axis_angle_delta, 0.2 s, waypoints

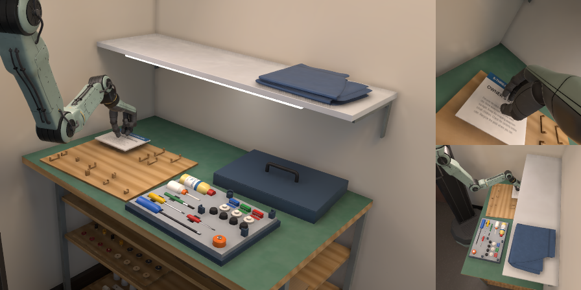R 283 596 861, 0 0 -100, 65 76 0, 18, tips 19 38 148, 31 74 150, 8 75 150, -13 48 79. Base. Camera 467 -1253 1625, 11 91 -40, 99 -9 6

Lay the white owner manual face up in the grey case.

position: 0.0 0.0 0.0; gripper: 2.6; thumb: 0.0 -0.6 0.2; index: 0.1 1.0 0.1; middle: 0.0 0.3 0.1; ring: 0.0 0.0 0.1
base: 0.0 0.0 0.0
